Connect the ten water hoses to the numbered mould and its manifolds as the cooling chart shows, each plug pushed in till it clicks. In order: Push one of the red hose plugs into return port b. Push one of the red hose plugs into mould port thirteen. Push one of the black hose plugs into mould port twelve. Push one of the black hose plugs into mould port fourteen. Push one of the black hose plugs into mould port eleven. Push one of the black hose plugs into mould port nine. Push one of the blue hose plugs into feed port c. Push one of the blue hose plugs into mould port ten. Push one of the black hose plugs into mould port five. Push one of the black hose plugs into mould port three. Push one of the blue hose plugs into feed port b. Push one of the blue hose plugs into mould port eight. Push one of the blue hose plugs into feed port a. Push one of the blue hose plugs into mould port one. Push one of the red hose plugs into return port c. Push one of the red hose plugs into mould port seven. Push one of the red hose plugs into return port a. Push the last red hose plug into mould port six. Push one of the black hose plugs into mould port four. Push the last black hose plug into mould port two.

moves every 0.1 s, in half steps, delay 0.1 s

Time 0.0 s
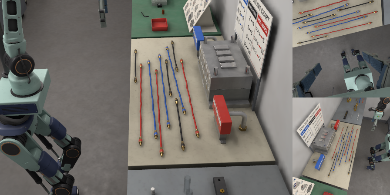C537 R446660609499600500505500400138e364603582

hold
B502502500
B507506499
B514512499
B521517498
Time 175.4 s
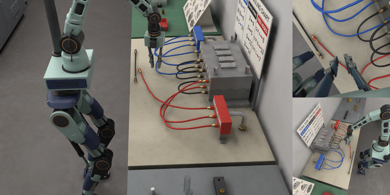C537 R499737641501600506599500486024e435608623

R433500601502456501500
R435500595502458501500
R444502581499464502500
R459502559499474502500
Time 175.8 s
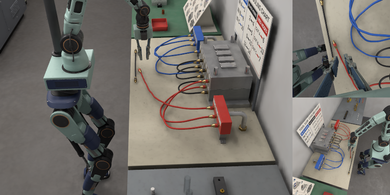C537 R486737659499600506599500515024e430606627

R480500531502486501500
hold
R500500500
hold
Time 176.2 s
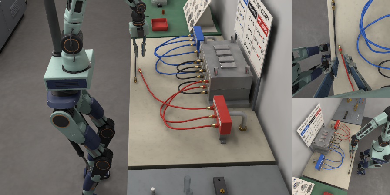C537 R482737665499600506597500524024e428606628

R500506500
R502528494
R504552487501500502500
R504572487
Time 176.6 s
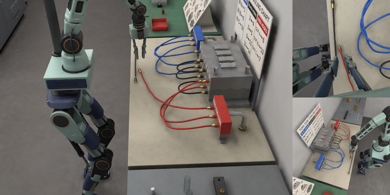C537 R482743664498600506597501524024e433608629

R504582489
R502578494
R499570496
R501552498501500498500
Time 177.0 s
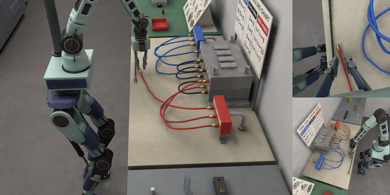C537 R483758662497600507597501523024e445613631

R500534500
R500516500
hold
R500500500
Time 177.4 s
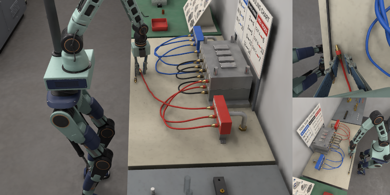C537 R483765662498600507597501523024e451617633

hold
R500500500500500500490
R500500500500500500490
R500500500500500500477
hold
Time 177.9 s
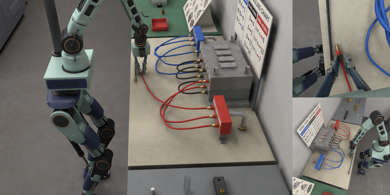C537 R483765662498600507597501523014e451617633

hold
hold
hold
hold
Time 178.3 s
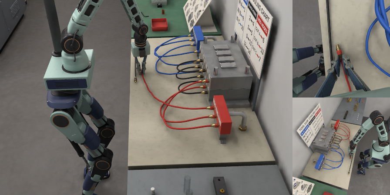C537 R482765662498600507597501523010e451617633

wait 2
R500470500500506500500
R503440497501512498500
R512418487501524498500
R529412475500536500500
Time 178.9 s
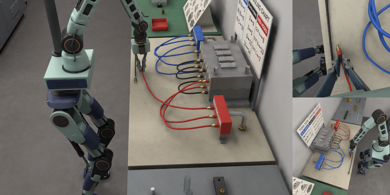C537 R483756661499600507599499517009e441611630

R549430456501548502500
R566456443501556502500
R577472434499560502500
R575476433498560499500
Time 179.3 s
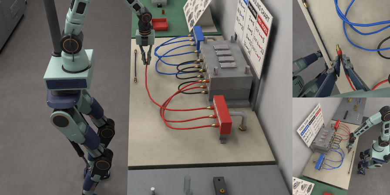C537 R493743653501600508599500484009e437609626

R574474435499560498500
R575474433499560498500
R575476433500558500500
R574476435500558500500
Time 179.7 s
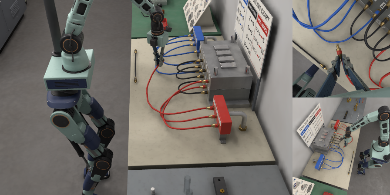C537 R510737639504600506581500442009e441610624

R572476434498558499500
R574474435499560498500
R576474436499560498500e538524505
R576480438499558498500
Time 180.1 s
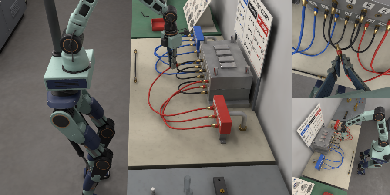C537 R529731623506600504542501409009e451616623

R576498444498552499500
R575518452498546499500
R562532469499532498500
R542532486499516498500
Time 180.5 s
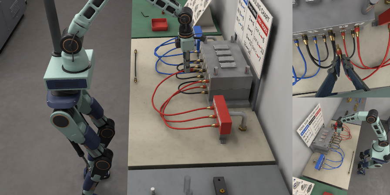C537 R546732612506600500505500400009e464626623

R520518496499506498500
hold
hold
hold
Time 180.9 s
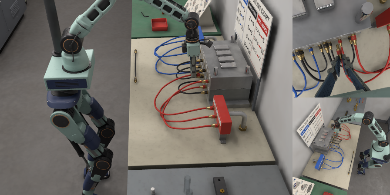C537 R550736611507600500500500400009e466628623

R509502492501498498500
R519502485
R521502486
R517500493
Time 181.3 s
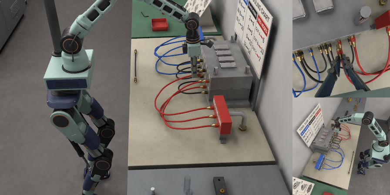C537 R552736609508600500501500400009e468630622

R515500498
R516500501
R521500500501500498500
R521498500
